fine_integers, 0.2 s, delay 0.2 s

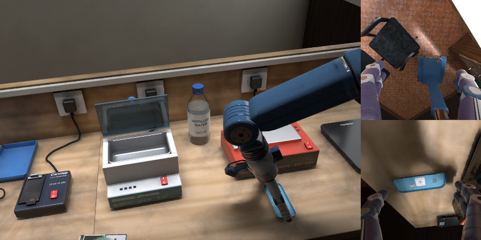R 362 -491 38, -32 -29 -90, 62 -78 4, 124, tips 0 -71 145, 12 70 147, -12 70 147. L 547 225 291, 0 0 -100, 0 -100 0, 126, tips 0 75 145, 12 -74 147, -12 -74 147. Camera 202 72 623, 51 -65 -56, -81 -59 -6
36233,-49054,3761,27433,9409,-5998,12432,0,-7148,14534,1152,6994,14655,-1152,6994,14655,54667,22511,29051,31411,0,-46,12610,0,7515,14544,1151,-7409,14653,-1152,-7409,14653

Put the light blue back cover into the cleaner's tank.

35640,-49710,2030,27415,9408,-6002,12420,0,-7139,14540,1152,6954,14642,-1152,6954,14642,54663,22497,29054,31416,0,-22,12610,0,7515,14544,1151,-7409,14653,-1151,-7409,14653
